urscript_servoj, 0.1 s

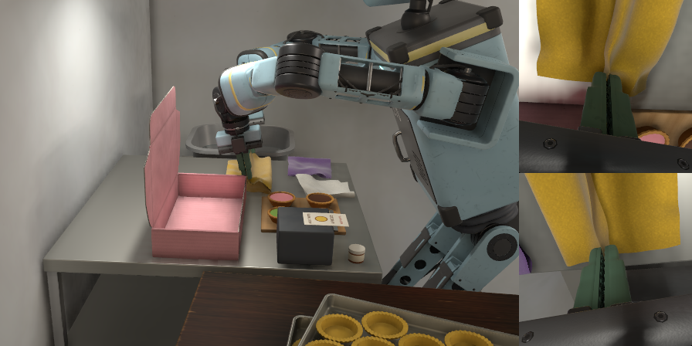R joints 113 37 -101 92 99 -85 -35, 492 -193 45, -21 1 -98, 98 -2 -21, 2. L joints 124 8 -118 77 119 -72 -32, 495 26 47, -21 -2 -98, -98 2 21, 2. Torso joints 432. Base. Camera 458 1451 580, 0 -94 -35, -100 -1 3
servoj([1.9768, 0.6419, -1.7609, 1.6121, 1.7341, -1.4856, -0.6072]) # right
rq_move(250) # right
servoj([2.1670, 0.1380, -2.0636, 1.3515, 2.0803, -1.2566, -0.5536]) # left
rq_move(251) # left
set_torso([0.432])
set_base([0.000, 0.000, 0.0000])

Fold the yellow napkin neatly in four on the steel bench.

servoj([1.9762, 0.6445, -1.7618, 1.6216, 1.6792, -1.4486, -0.5951]) # right
rq_move(255) # right
servoj([2.1740, 0.1388, -2.0759, 1.3672, 2.0294, -1.2087, -0.5302]) # left
rq_move(255) # left
